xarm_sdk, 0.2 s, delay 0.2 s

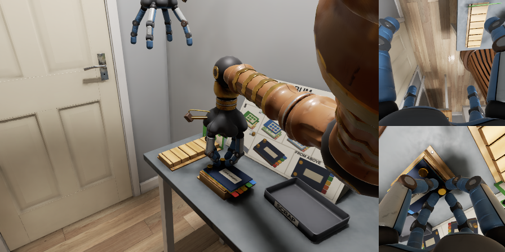R 583 217 64, 0 0 -100, 100 9 0, 27, tips 0 -24 179, 23 0 179, 0 23 179, -22 0 178. L 589 582 392, -1 0 -100, 64 -77 0, 195, tips 0 110 179, 110 0 179, 0 -110 179, -110 0 179. Base. Camera 122 -224 496, 53 72 -45, 80 -60 0
right.set_servo_cartesian([583.1, 217.4, 63.9, 179.9, 0.3, 95.1])
right.set_gripper_position(119)
right.move_thumb(0.0, -23.7, 178.5)
right.move_index(23.1, 0.5, 178.7)
right.move_middle(-0.1, 23.2, 178.7)
right.move_ring(-22.1, 0.1, 178.2)
left.set_servo_cartesian([589.0, 582.5, 392.0, -179.9, 0.3, 40.0])
left.set_gripper_position(850)
left.move_thumb(0.0, 109.7, 178.8)
left.move_index(109.8, 0.0, 178.8)
left.move_middle(0.0, -109.8, 178.8)
left.move_ring(-109.8, 0.0, 178.8)
base.move(0.0, 0.0, 0.0)

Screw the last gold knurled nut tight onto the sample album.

right.set_servo_cartesian([583.5, 218.1, 64.0, 180.1, 0.0, 142.5])
right.set_gripper_position(116)
right.move_thumb(0.0, -23.0, 178.6)
right.move_index(23.3, 0.5, 178.7)
right.move_middle(0.2, 24.0, 178.8)
right.move_ring(-22.3, 0.2, 178.2)
base.move(0.1, 0.0, 0.0)
